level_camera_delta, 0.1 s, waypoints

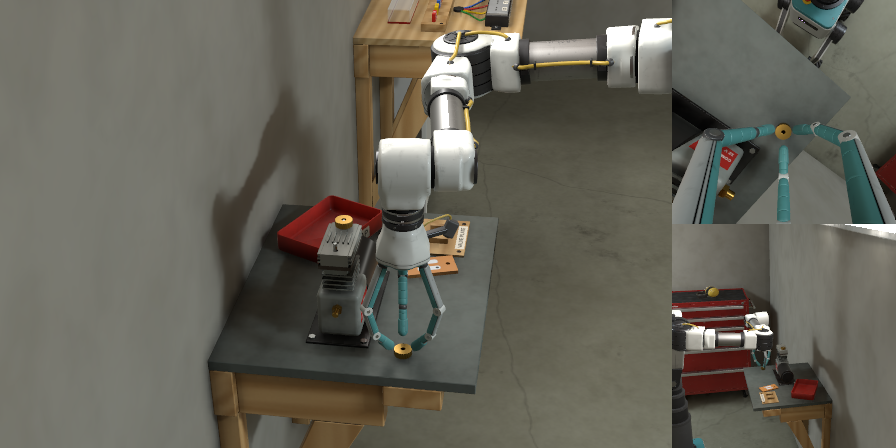R 64 999 1378, -1 100 -1, -5 -1 -100, 31, tips 0 -23 198, 18 11 199, -19 10 199. Base. Camera 1832, -2 50 87, 100 4 0

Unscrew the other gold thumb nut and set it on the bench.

R498438503487554514506t500498501i503501501m497502501 B499500500
